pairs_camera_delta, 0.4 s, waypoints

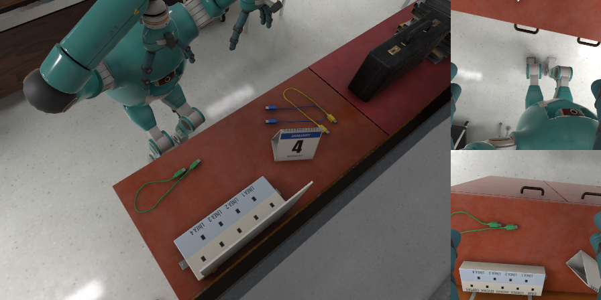R -152 -213 707, -2 46 89, 70 -62 34, 126, tips 0 -75 146, 12 74 147, -12 74 147. L 74 -350 795, -2 46 89, -70 62 -34, 126, tips 0 75 145, 12 -74 147, -12 -74 147. Base. Camera 844, 2 -46 -89

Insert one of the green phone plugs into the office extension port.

base forward=+5 left=+0 turn_left=-1.4
